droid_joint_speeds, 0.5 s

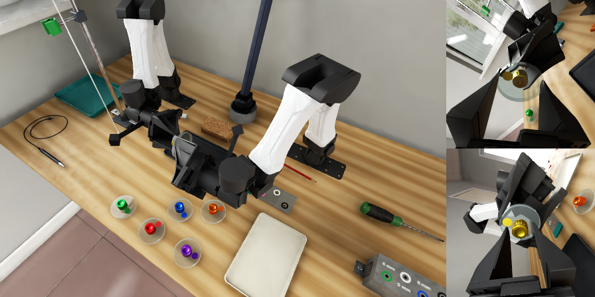R joints 26 8 150 -68 26 -114, 351 -9 179, 0 100 0, 40 0 -92, 40. L joints 19 19 133 -61 19 113, 347 16 180, 0 -100 -1, -40 1 -92, 69. Camera 618 312 634, -53 -35 -77, -54 84 -1

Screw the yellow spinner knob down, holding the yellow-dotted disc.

[0.00, -0.23, -0.13, 0.34, -0.03, 1.47, 0.81, -0.01, -0.20, -0.10, 0.34, 0.01, -1.50, 0.22]
